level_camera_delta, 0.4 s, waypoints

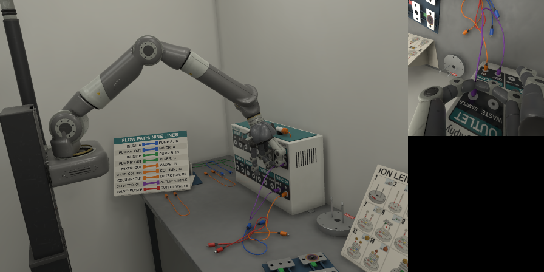R 218 484 1343, 31 93 -21, -45 34 82, 0, tips 0 -13 159, 30 95 176, 0 8 160, -30 96 176. Base. Camera 689, -3 25 97, 99 11 0

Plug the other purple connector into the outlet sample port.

R501498502500500499500t500507495i500500500m500488493r500500500 B500500500
